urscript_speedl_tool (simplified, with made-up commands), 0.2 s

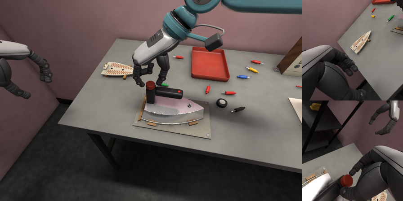R -2 273 289, 2 100 1, -99 2 -12, 18, tips 15 24 124, 15 70 125, 6 44 69. L -281 244 248, 0 100 1, -33 1 -95, 42, tips 15 -18 124, 24 -75 125, 6 -75 125. Base. Camera 1204, 0 77 63, 100 0 0

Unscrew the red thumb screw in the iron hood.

right: speedl(in_tool([-0.002, 0.000, -0.003, -0.03, 0.02, 1.57]), a=5)
right: rq_move(208)
right: set_thumb([0.000, 0.000, 0.000])
right: set_index([0.000, -0.005, 0.000])
right: set_middle([0.000, -0.007, 0.010])
left: speedl(in_tool([0.000, 0.000, 0.000, 0.00, 0.00, 0.00]), a=5)
left: rq_move(142)
left: set_thumb([0.000, 0.000, 0.000])
left: set_index([0.000, 0.000, 0.000])
left: set_middle([0.000, 0.000, 0.000])
set_base([0.000, 0.000, 0.00])
